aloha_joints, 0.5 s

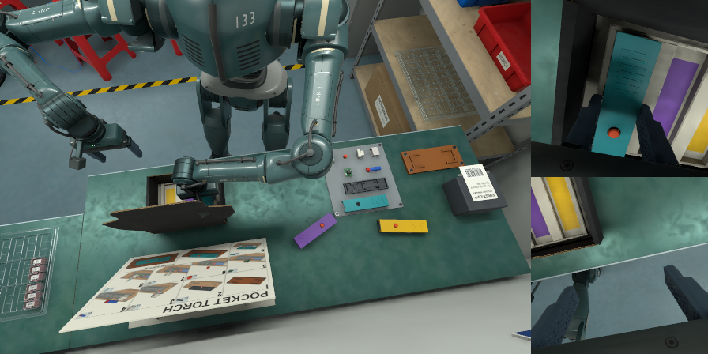R joints 75 76 -80 132 85 -89 40, 329 -291 174, 0 0 -100, 26 -97 0, 93. L joints 76 3 -102 87 76 -76 102, 389 -62 44, 1 -1 -100, 26 -96 1, 37. Torso joints 432. Base. Camera 589 161 819, -35 -5 -94, -12 99 -1
[1.320, 0.060, -1.781, 1.514, 1.319, -1.331, 1.777, 0.34, 1.317, 1.335, -1.393, 2.300, 1.477, -1.556, 0.699, 0.84, 0.432, 0.000, 0.000, 0.000]

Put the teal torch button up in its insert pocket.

[1.298, 0.055, -1.791, 1.494, 1.301, -1.316, 1.770, 0.26, 1.318, 1.335, -1.393, 2.300, 1.478, -1.556, 0.699, 0.84, 0.432, 0.000, 0.000, 0.000]
